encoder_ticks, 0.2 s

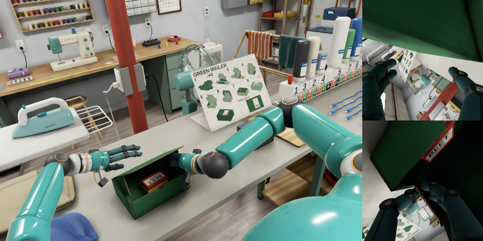R joints 101 54 -83 123 20 -86 53, 590 -82 104, 87 2 -49, 32 74 60, 0, tips 0 -8 144, 12 1 144, -12 15 146. L joints 92 50 -55 59 134 -59 -110, 680 60 135, 14 -89 -44, 57 44 -69, 100, tips 0 59 145, 12 -57 147, -12 -58 146. Torso joints 396. Base. Camera -39 253 674, 75 -44 -49, -55 -83 -9
3201,2662,1107,3453,2273,1069,2652,0,0,-8,144,12,1,144,-12,15,146,3094,2614,1424,2716,3573,1373,798,100,0,59,145,12,-57,147,-12,-58,146,396,0,0,2048

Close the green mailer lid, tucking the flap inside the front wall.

3201,2662,1108,3450,2282,1073,2650,0,0,9,136,12,-23,129,-12,2,141,3092,2609,1424,2712,3572,1374,795,100,0,59,146,12,-58,147,-12,-58,147,396,0,0,2048
